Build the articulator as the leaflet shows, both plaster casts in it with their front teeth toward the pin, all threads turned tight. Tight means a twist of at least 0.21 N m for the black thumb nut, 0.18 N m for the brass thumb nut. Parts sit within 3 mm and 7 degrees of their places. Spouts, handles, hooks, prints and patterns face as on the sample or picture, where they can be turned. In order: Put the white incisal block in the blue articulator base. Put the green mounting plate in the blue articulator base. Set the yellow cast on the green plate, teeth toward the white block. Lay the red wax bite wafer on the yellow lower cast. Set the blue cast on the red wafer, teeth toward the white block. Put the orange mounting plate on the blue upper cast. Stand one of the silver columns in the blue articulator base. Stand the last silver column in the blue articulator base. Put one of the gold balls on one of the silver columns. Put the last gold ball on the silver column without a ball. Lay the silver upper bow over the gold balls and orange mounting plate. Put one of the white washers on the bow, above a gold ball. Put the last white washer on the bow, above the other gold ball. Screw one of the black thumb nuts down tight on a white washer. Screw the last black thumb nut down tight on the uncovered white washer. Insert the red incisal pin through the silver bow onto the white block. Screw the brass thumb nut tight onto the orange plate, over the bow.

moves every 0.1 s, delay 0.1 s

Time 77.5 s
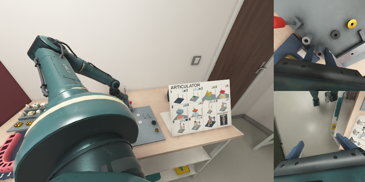C533 R597539240500600501450499587110e594498166 L463621372499600500434499425033e426515331 E560532

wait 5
L500500500500500500490
hold
hold
hold
hold
L500493500
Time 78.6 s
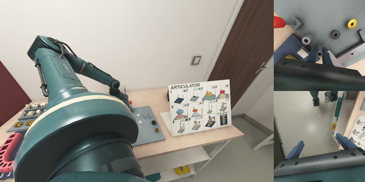C533 R597539240500600501450499587110e594498166 L463621372499600500434499425018e426515332 E560532

L500485501
L501474506
L502465514500499500500
L504463525500498500500
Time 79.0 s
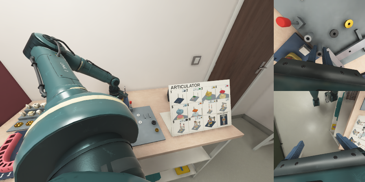C533 R597539240500600501450499587110e594498166 L463615373499600500434499425018e425513329 E560532

L506465536500497500500
L507470542500497500500
L508472545500497500500
L508475546501497500500
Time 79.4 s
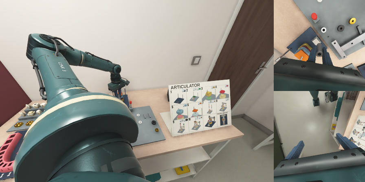C533 R597539240500600501450499587110e594498166 L465602384499600500436499423018e426514331 E560532

L508477548501497500500
L507482543501497500500
L506486538e518538524
L506489535501498500500e520552523
